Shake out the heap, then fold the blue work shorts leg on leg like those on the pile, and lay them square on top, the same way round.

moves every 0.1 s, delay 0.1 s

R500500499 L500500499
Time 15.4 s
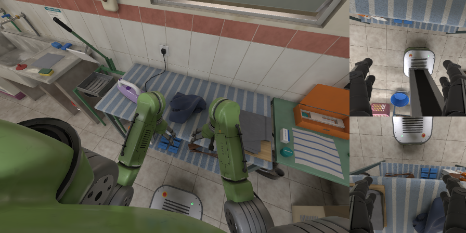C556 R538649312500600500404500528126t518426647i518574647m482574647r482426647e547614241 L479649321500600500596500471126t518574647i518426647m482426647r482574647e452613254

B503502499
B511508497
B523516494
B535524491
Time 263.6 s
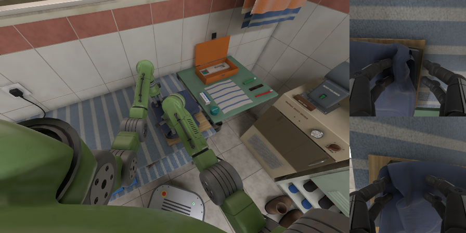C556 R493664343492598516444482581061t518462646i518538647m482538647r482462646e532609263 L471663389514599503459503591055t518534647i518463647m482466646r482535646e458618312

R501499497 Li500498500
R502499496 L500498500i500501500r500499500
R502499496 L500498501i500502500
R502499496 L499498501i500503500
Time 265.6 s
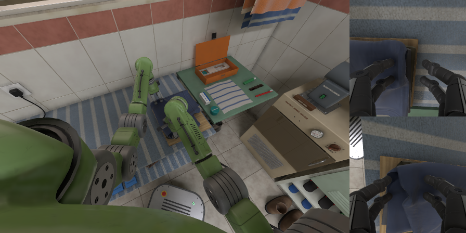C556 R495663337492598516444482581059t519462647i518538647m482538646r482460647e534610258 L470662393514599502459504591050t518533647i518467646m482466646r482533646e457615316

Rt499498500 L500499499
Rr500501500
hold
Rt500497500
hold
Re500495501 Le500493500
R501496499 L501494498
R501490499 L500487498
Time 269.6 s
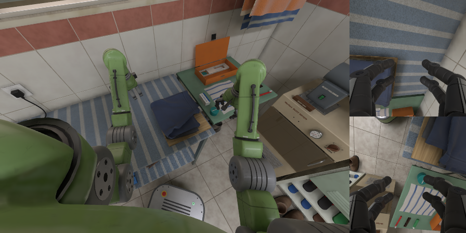C556 R563630346506599515430493571059t518462647i518537647m482537646r482463647e552602267 L442637385503596528445478581050t518533647i518467646m482467646r482533646e448617302

hold
hold
hold
hold
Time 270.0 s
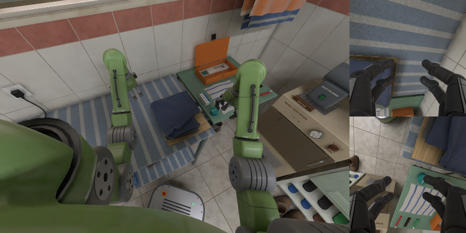C556 R563630346506599515430493571059t518462647i518537647m482537646r482463647e552602267 L442637385503596528445478581050t518533647i518467646m482467646r482533646e448617302

done
